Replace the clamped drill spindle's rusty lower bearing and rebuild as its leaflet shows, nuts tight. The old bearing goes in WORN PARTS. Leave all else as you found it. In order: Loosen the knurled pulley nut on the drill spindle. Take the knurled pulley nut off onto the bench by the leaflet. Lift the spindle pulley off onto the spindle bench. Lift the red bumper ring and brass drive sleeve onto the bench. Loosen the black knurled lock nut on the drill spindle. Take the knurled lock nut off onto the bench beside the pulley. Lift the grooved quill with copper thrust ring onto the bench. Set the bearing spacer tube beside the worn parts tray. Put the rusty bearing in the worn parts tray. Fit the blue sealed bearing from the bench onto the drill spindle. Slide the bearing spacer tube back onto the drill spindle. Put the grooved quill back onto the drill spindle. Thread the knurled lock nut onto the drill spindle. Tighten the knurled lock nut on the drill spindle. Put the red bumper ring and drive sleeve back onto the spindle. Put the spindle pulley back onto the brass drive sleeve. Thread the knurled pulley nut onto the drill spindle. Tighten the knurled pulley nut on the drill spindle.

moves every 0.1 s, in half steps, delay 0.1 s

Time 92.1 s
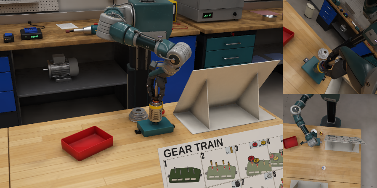C524 R519640561501600501441500581033t516522625i524570625m506569625r490543556l478542551e472577588

Rt500494499i500506500m500507500r500499502l500499501
Rt500493499i500507500m500508500r500497503l500498503
Rt499495500r500498506l501498505
Ri500503500r500499505l501499503
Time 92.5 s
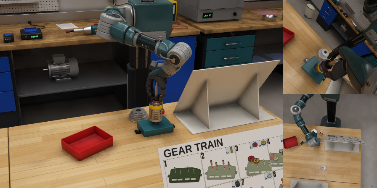C524 R519640561500600500441500581046t516516624i524577625m506577625r490541558l478541553e473577588

R501498503500510500500
R501500503498550499500r500500502l500500502
R499500502498590499500r500500502e461512499
R499500502500606500500r500500502
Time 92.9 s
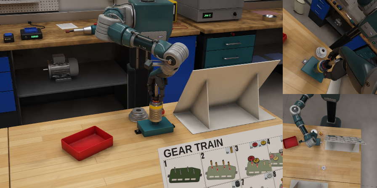C524 R519640561500600499464501593049t515515624i524578625m506578625r490541563l478540557e471578587

R499498502501610498500r500500502l500500502
R501498503501612498500r500500502e412504511
R501498503499612497500
R503498504499610497500e400490527
